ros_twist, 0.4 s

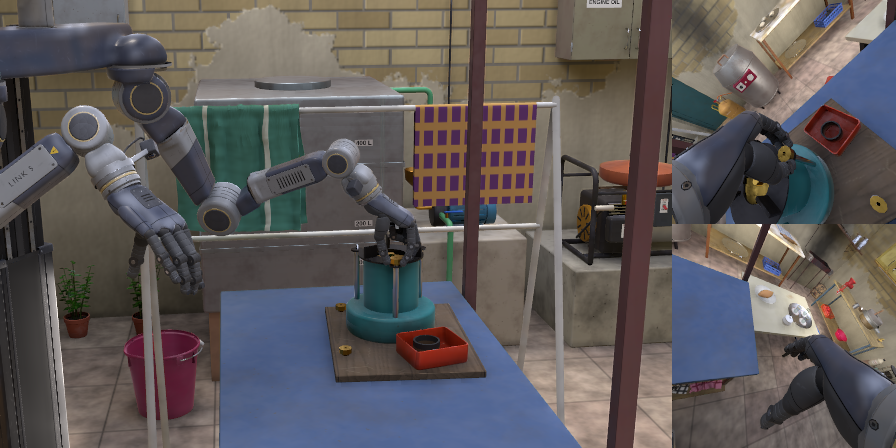R 462 -204 332, 0 0 -100, 100 0 0, 96, tips 15 -12 123, 21 106 124, 4 106 125, -13 107 122, -28 104 102. L 549 425 200, 0 0 -100, -89 -45 0, 18, tips 15 -30 125, 24 -62 125, 6 -64 125, -10 -40 61, -21 -40 55. Base. Camera 1268 -1162 735, -46 85 -26, 88 48 -1

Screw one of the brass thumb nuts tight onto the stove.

right_twist: {linear: {x: 0.000, y: 0.000, z: 0.000}, angular: {x: 0.00, y: 0.00, z: 0.00}}
right_gripper: {position: 0.096}
right_thumb: {thumb_x: 0.000, thumb_y: 0.000, thumb_z: 0.000}
right_index: {index_x: 0.000, index_y: 0.000, index_z: 0.000}
right_middle: {middle_x: 0.000, middle_y: 0.000, middle_z: 0.000}
right_ring: {ring_x: 0.000, ring_y: 0.000, ring_z: 0.000}
right_little: {little_x: 0.000, little_y: 0.000, little_z: 0.000}
left_twist: {linear: {x: -0.004, y: 0.001, z: -0.001}, angular: {x: 0.00, y: 0.01, z: -2.05}}
left_gripper: {position: 0.003}
left_thumb: {thumb_x: 0.000, thumb_y: 0.000, thumb_z: 0.000}
left_index: {index_x: 0.000, index_y: 0.000, index_z: 0.000}
left_middle: {middle_x: 0.000, middle_y: 0.000, middle_z: 0.000}
left_ring: {ring_x: 0.000, ring_y: -0.003, ring_z: -0.006}
left_little: {little_x: -0.001, little_y: 0.001, little_z: -0.004}
cmd_vel: {linear: {x: 0.000, y: 0.000}, angular: {z: 0.000}}
